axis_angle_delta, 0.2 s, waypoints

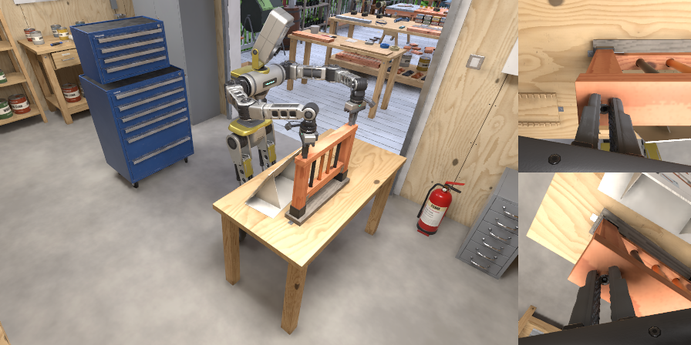R 573 -294 1095, 0 -1 -100, -73 68 0, 12. L 576 127 1096, 1 0 -100, -23 -97 -1, 11. Base. Camera 1201 -1310 1860, -53 60 -59, 74 67 2

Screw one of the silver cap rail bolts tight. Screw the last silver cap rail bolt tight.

right position: 0.1 0.0 0.1; rotation: 0.00 0.00 -1.00 10.8; gripper: 0.0
left position: 0.0 0.0 0.1; rotation: 0.04 0.02 -1.00 10.5; gripper: 0.0
base: 0.0 0.0 0.0
